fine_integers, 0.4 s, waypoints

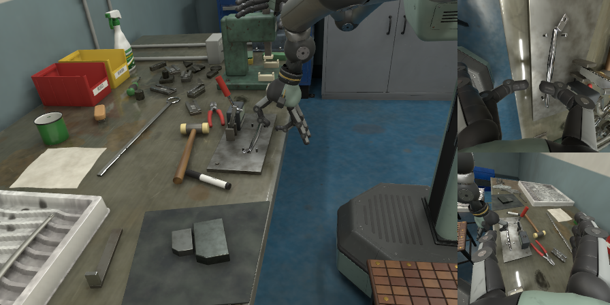R 542 14 300, 40 88 -26, 90 -32 30, 126, tips 0 -75 145, 23 74 147, 0 74 147, -23 74 147. L 483 250 48, 32 7 -95, 95 -10 31, 16, tips 0 18 129, 23 -102 130, 0 -16 131, -23 -101 131. Camera 341 1157 559, 25 -81 -53, -97 -23 -10
54231,1420,29997,-16215,-14410,-15174,12610,0,-7529,14510,2303,7362,14675,0,7362,14675,-2303,7362,14675,48320,25004,4815,21693,19898,4242,1560,0,1773,12859,2303,-10192,12963,0,-1558,13120,-2303,-10058,13099

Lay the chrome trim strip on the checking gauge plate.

54174,1529,30025,-16222,-14418,-15185,12610,0,-7528,14510,2303,7360,14675,0,7360,14675,-2303,7360,14675,44088,27491,7071,20768,19054,4388,1516,0,1761,12864,2303,-10234,13005,0,-1570,13113,-2303,-10271,12900
